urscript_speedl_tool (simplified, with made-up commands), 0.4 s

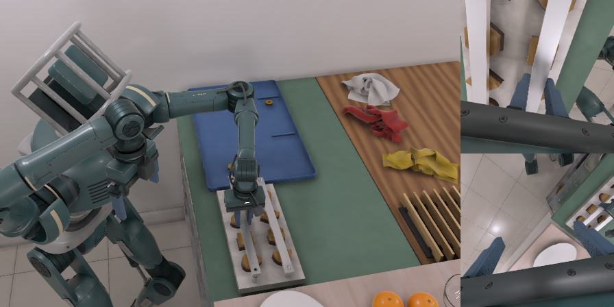R -195 796 728, 0 100 0, 47 0 88, 110. L 44 1148 947, -1 100 -1, -98 -1 -18, 24. Base. Camera 1239, 0 68 73, 100 0 0

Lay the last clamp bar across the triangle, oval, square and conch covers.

right: speedl(in_tool([0.000, 0.000, 0.000, 0.00, 0.00, 0.00]), a=5)
right: rq_move(0)
left: speedl(in_tool([0.000, 0.000, 0.003, 0.00, 0.00, 0.00]), a=5)
left: rq_move(225)
set_base([0.000, 0.000, 0.000])
